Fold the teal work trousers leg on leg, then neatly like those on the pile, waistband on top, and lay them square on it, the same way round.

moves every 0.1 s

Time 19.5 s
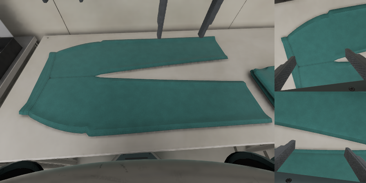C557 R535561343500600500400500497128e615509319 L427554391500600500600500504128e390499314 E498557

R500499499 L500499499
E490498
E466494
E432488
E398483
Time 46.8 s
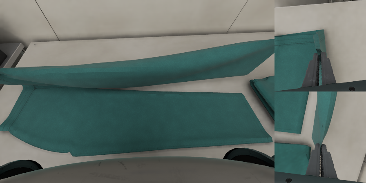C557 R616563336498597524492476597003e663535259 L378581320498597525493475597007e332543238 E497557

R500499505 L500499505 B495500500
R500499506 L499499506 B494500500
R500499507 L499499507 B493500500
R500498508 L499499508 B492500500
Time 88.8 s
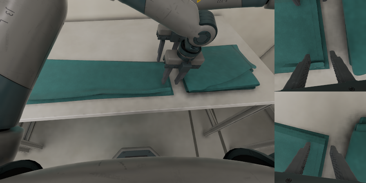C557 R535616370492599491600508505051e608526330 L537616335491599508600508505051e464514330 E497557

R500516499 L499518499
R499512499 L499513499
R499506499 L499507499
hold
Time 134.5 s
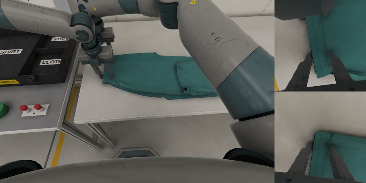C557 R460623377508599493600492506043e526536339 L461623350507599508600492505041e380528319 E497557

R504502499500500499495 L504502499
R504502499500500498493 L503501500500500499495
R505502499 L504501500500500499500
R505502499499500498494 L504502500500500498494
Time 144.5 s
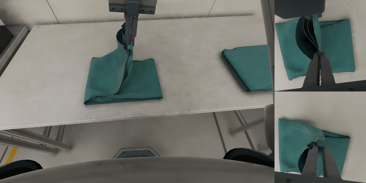C557 R492577378491599492599509506013e569509337 L493577351490599507599510506005e419497324 E497557

R520516501499499511500 L521516501499499511500
R520519501499499512500 L522519501499500512500
R520521501500500512500 L520521501499500511500
R518524501500500511500 L519524501500500510500
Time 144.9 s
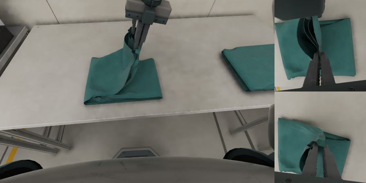C557 R498583379479597490597522507013e583516337 L500583352477597506597523507005e435499327 E497557

R516525501499500510500 L516525500500500510500
R514527500499500510500 L515527500500500510500
R514527500499500510500 L514527501500500510500e543518505
R514527500500500510500 L513528501500500510500e541519504
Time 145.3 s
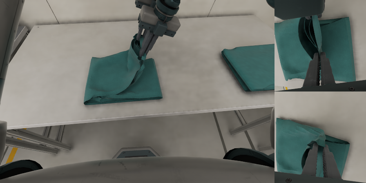C557 R503592379468594490594533506013e594525336 L505592353466594505594534507005e449505329 E497557

R513527500500500509500 L513527500500500509500e540520503
R512528500499500509500 L512528500500501509500
R510529501499500509500 L511528500500501508500
R510529501499500508500 L509529501500500508500
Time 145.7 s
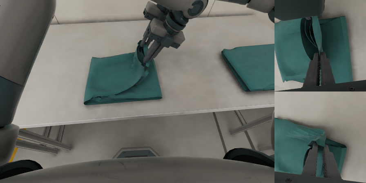C557 R508601380458590489590543506013e603534335 L509602353456590505590543506005e461511330 E497557

R509529501500500508500 L509528501500500507500
R507526500500500507500 L507526501500500507500
R505523500500500505500 L506523500500500505500
R503517500500500504500 L504518500500500504500
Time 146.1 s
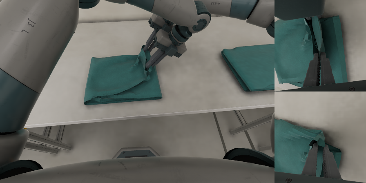C557 R510611380450586488586551506013e608543333 L512611354449586504586551506005e470520330 E497557

R501512500 L502512500
R500507500 L500507499501501501500
R500503499 L499503499
R500500499
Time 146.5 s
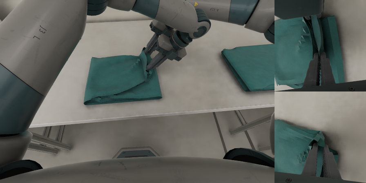C557 R511614381449585488585552506013e609546333 L513614354448585505585552506005e473522330 E497557

hold
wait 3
R498498499
hold
hold
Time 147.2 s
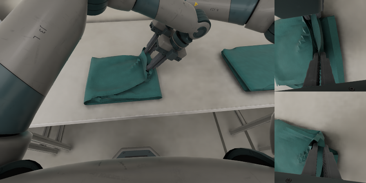C557 R511614381449585488585552506013e609546333 L513614354448585505585552506005e473522330 E497557

R498499499
hold
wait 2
R500499499500500500510 L500499499500500500518
R502499499500500500519 L501499499499500500528
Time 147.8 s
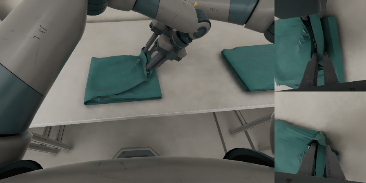C557 R511614381449585488585552506032e609546333 L513614354448585505585552506028e473522330 E497557

R504498499 L504499499
R507497500500500500504 L506497500500500500504
R509494500 L510495500e514500495
R512492500 L512492500e515501495
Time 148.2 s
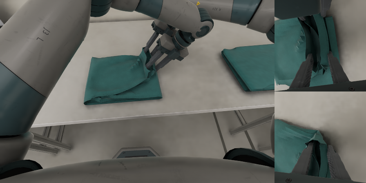C557 R513613381449585488585552506036e610546332 L516613354447585505585552505037e475523330 E497557

R514489500 L515489500e516501494
R516486500 L516486499e517501494
R518482500 L518482500e517500493
R519477500500500500503 L518477500e516502494
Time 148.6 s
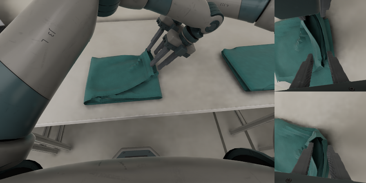C557 R519609381449585488585552506037e614544330 L521609355447585505585552506037e480522327 E497557

R517470500500500500503e509485493 L517471500e512501495
R514466500 L513467500500500500503e508500496
R509471499500500499500 L504470499500500498500
R506480498500500498503 L495477497500499496505
